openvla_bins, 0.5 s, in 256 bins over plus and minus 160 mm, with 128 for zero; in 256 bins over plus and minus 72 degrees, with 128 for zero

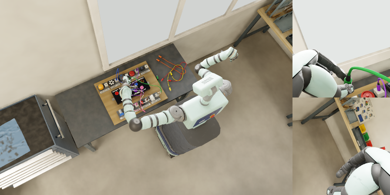R 756 -326 1914, 9 52 85, 79 -56 26, 11, tips 13 23 104, 13 55 105, 5 37 62. L -135 -155 1787, 33 -18 93, 51 86 -2, 1, tips 14 -30 104, 16 -49 105, 6 -38 52. Base. Camera 2694, 7 -33 -94

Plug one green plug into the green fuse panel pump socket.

128 128 128 128 128 128 33 128 128 128 128 128 128 128 128 128 112 142 143 126 135 123 1 127 137 133 126 118 133 128 128 128 128 128 128
